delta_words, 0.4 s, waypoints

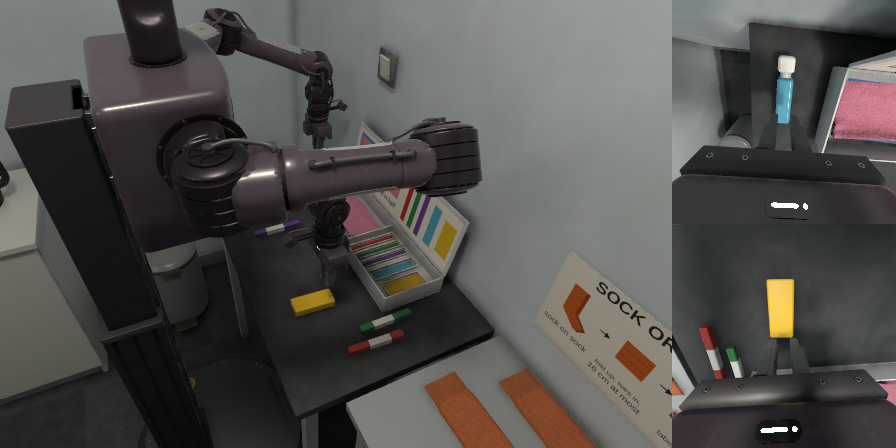R 0 760 694, 0 100 1, -43 -1 90, 17. L -40 759 1243, -1 100 0, 43 0 -90, 17. Base. Camera 847, 2 65 76, 100 -3 0

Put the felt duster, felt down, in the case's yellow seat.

R left 2 away 3 tipaway 0 L left 2 down 2 away 3 tipaway 0 B500502500
